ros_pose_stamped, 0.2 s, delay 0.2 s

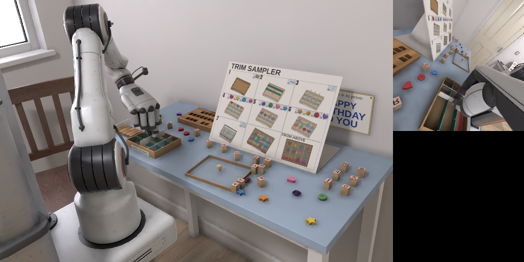R 440 285 51, -2 -8 -100, -10 -99 8, 0, tips 21 57 176, 23 75 178, 9 64 89, -14 61 79, -31 59 72. Base. Camera -289 -693 623, 63 64 -43, 68 -73 -8
pose: {position: {x: 0.4403, y: 0.2848, z: 0.0505}, orientation: {x: 0.998, y: -0.050, z: -0.006, w: 0.041}}
gripper: {position: 0.0000}
thumb: {thumb_x: 0.0213, thumb_y: 0.0568, thumb_z: 0.1761}
index: {index_x: 0.0233, index_y: 0.0749, index_z: 0.1784}
middle: {middle_x: 0.0088, middle_y: 0.0645, middle_z: 0.0891}
ring: {ring_x: -0.0142, ring_y: 0.0610, ring_z: 0.0792}
little: {little_x: -0.0311, little_y: 0.0594, little_z: 0.0721}
base: {forward: 0.0000, left: 0.0000, turn_left: 0.000}

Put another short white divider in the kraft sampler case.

pose: {position: {x: 0.4400, y: 0.2854, z: 0.0433}, orientation: {x: 0.998, y: -0.046, z: 0.001, w: 0.040}}
thumb: {thumb_x: 0.0225, thumb_y: 0.0656, thumb_z: 0.1734}
index: {index_x: 0.0252, index_y: 0.0655, index_z: 0.1747}
middle: {middle_x: 0.0088, middle_y: 0.0644, middle_z: 0.0888}
ring: {ring_x: -0.0145, ring_y: 0.0615, ring_z: 0.0789}
little: {little_x: -0.0304, little_y: 0.0590, little_z: 0.0720}
base: {forward: 0.0002, left: 0.0001, turn_left: 0.000}
